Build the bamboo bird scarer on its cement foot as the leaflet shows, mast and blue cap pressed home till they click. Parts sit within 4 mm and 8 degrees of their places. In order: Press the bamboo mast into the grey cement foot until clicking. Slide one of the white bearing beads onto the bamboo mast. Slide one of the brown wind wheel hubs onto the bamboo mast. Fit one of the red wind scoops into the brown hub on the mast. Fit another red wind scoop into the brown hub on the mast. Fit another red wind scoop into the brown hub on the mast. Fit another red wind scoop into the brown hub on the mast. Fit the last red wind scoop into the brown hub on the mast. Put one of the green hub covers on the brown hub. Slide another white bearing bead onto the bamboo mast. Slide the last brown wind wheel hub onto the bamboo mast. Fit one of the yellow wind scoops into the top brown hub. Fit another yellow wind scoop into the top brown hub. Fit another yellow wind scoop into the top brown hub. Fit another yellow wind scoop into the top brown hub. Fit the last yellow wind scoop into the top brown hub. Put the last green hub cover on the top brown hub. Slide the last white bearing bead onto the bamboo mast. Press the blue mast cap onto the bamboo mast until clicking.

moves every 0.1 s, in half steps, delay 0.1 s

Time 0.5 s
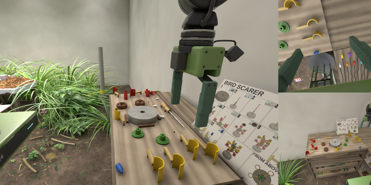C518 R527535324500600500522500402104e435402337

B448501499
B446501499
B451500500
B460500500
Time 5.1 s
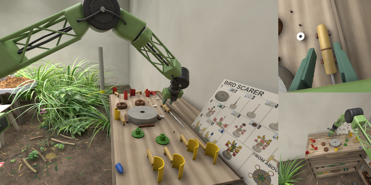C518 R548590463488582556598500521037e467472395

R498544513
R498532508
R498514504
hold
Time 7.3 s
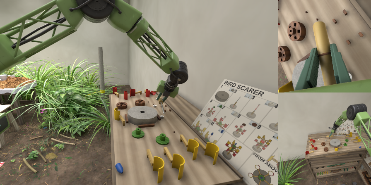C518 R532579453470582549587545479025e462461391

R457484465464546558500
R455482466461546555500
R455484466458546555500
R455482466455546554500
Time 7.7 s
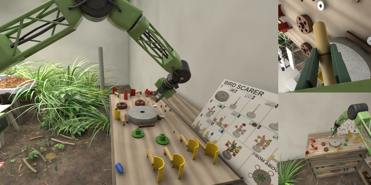C518 R523576445452578541550562439025e462461389

R458482467452546553500
R458482467448544554500
R458484467447542552500
R459488466445538548500
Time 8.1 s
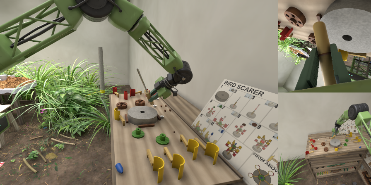C518 R514572438436569533502544410025e464462388

R459490466442536548500
R467500475452528537500
R479512484468518525500
R489512493485508514500
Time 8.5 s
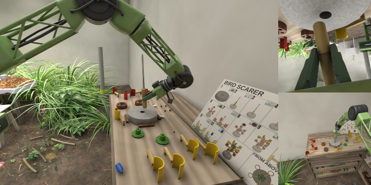C518 R506570432424560526473508404025e465465388

hold
hold
R500500500499500498500
hold
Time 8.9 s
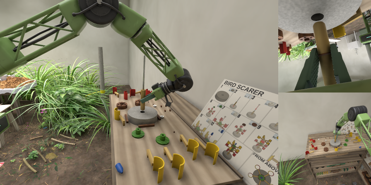C518 R505572431422557525469500405025e466466388

R500500500500500500500
R500508500
R500518500
R500526500
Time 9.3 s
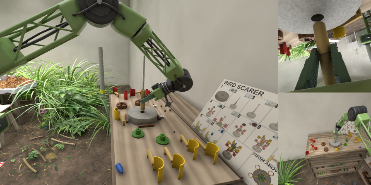C518 R505573431422557525469500405025e467467388

R502528499
R500528500
R500528500
R500524500
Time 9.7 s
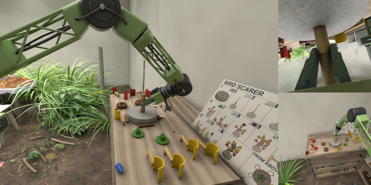C518 R505579431422557525469500405025e469471389

R502520499
R500516500
R500516500
R500516500
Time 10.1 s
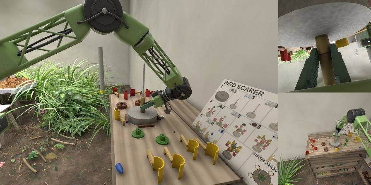C518 R505582431422557525469500405025e470473389

hold
hold
R500506500
R500498500
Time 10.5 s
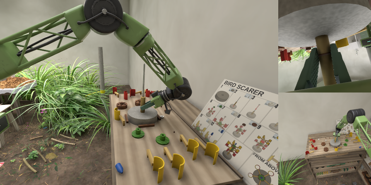C518 R505582431422557525469500405025e470473389

R500496500
hold
hold
R500496500500500500512
hold
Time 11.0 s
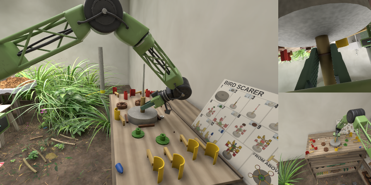C518 R505582431422557525469500405025e469473389

hold
hold
R508496498
R521484492
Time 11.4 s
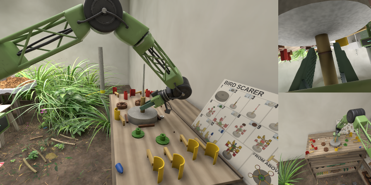C518 R506581431422557525470500405037e469473389

R542476480492504498500
R560474465475508494500
R568482453456514489500
R562496448441520481500
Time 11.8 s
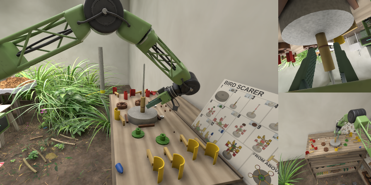C518 R517577425426564519464485408037e471473386

R555508443433524477500
R549512441433528472500
R549514441436528470496
R549512441441528470500
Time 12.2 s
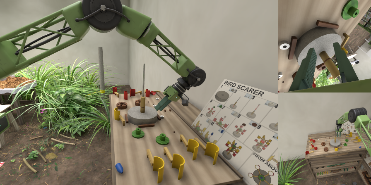C518 R528579412441581497442455432034e469471386

R546510448453524474500
R535506461469516483500
R521502476485506490500
R510502489
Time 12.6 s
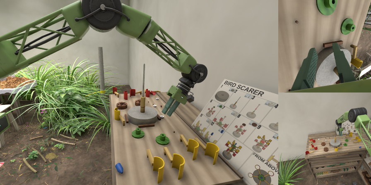C518 R536580404451585484428449452033e469471386

R502500496499500498500
hold
hold
B501500504
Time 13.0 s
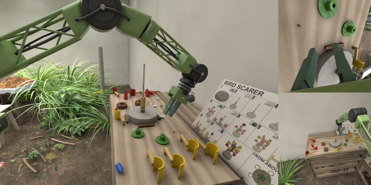C518 R536580403451586483428450453033e469471385

B501500516
R499500503 B500500532
B499500548
B500500560
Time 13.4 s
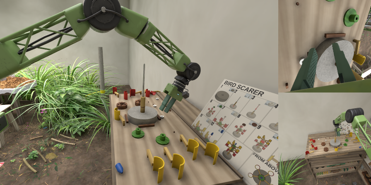C518 R530580423453586479432450447033e465471399

B500500567
B500500569
B500500566
B500500558
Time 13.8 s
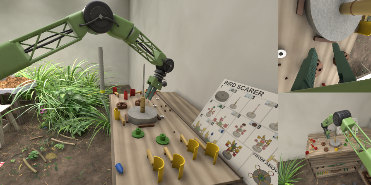C518 R509580465458586470444449434033e450471429

B500500546
B500500530
B500500513
hold
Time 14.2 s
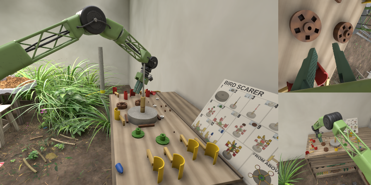C518 R496580484461586466451449429033e440471443

hold
R519502493497502495500 B500500501
R545506485491506489500
R571512475480518470500
